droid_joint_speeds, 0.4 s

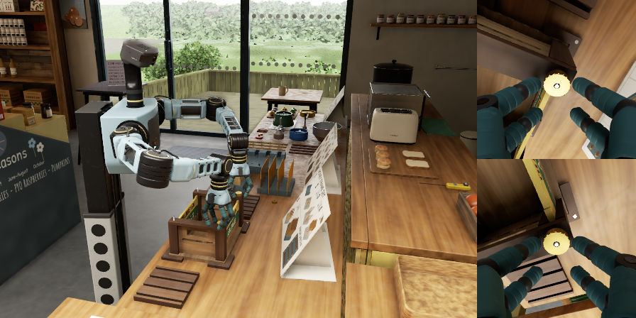R joints 96 65 -110 125 -96 81 -85, 372 -248 953, -5 -7 -100, 82 -57 0, 31, tips 18 -23 131, 19 24 131, -19 23 131, -19 -24 131. L joints 89 19 -101 94 -91 74 83, 449 2 953, 1 -8 -100, 99 14 0, 31, tips 19 24 131, 19 -23 131, -19 -23 131, -19 23 131. Torso joints 756. Base. Camera 449 -1539 1676, 0 94 -35, 100 0 0

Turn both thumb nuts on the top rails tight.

[0.08, -0.01, -0.09, 0.02, -0.16, -0.13, -2.08, 0.73, 0.000, 0.000, 0.000, 0.000, 0.000, 0.000, 0.000, 0.000, 0.000, 0.000, 0.000, 0.000, 0.01, -0.01, -0.02, 0.00, -0.15, 0.09, 2.19, 0.72, 0.000, 0.000, 0.000, 0.000, 0.000, 0.000, 0.000, 0.000, 0.000, 0.000, 0.000, 0.000, 0.000, 0.000, 0.000, 0.000]
